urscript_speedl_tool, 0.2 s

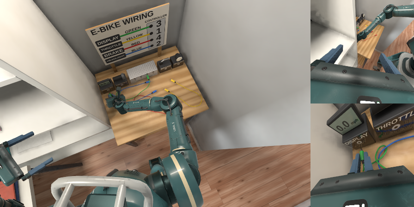R -302 975 363, -53 64 56, 85 35 40, 11. L -422 584 21, 57 56 60, 65 13 -74, 110. Base. Camera 1836, -1 95 30, 100 1 0

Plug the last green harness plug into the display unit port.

speedl(in_tool([0.027, -0.012, -0.001, 0.16, 0.26, 0.47]), a=5) # right
rq_move(241) # right
speedl(in_tool([0.000, 0.000, 0.000, 0.00, 0.00, 0.00]), a=5) # left
rq_move(0) # left
set_base([0.000, 0.000, 0.00])
